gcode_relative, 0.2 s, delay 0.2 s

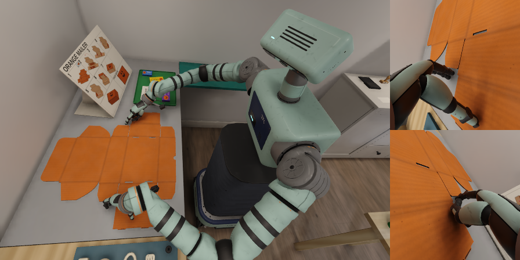R 617 -223 753, 19 11 -98, 84 49 22, 0, tips 27 65 79, 24 95 100, 5 34 54. L 612 231 773, 7 26 -96, -87 49 7, 81, tips 13 10 103, 17 -90 104, 2 -91 105. Base. Camera 454 410 1486, -16 -61 -78, -99 7 14

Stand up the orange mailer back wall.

T1 G91 G1 X-13.0 Y-0.6 Z-0.6
T1 M100 (index) -0.4 -1.2 0.3
T2 G91 G1 X-14.0 Y-1.5 Z1.0
